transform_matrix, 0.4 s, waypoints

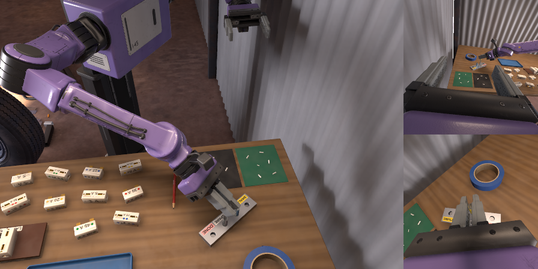R 680 -437 89, 81 -4 -58, -5 -100 0, 11. L 519 -8 273, 56 -83 -7, -83 -55 -4, 94. Camera 806 -788 707, -34 60 -72, 87 49 -1
right matrix: 0.582 -0.051 0.812 0.680 -0.032 -0.999 -0.040 -0.437 0.813 -0.002 -0.583 0.089; gripper: 0.011
left matrix: 0.007 -0.832 0.555 0.519 -0.080 -0.554 -0.829 -0.008 0.997 -0.039 -0.070 0.273; gripper: 0.094

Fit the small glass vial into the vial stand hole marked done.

right matrix: 0.616 -0.058 0.785 0.666 -0.037 -0.998 -0.045 -0.480 0.787 -0.001 -0.617 0.057; gripper: 0.009
left matrix: 0.007 -0.831 0.556 0.519 -0.079 -0.555 -0.828 -0.008 0.997 -0.038 -0.070 0.273
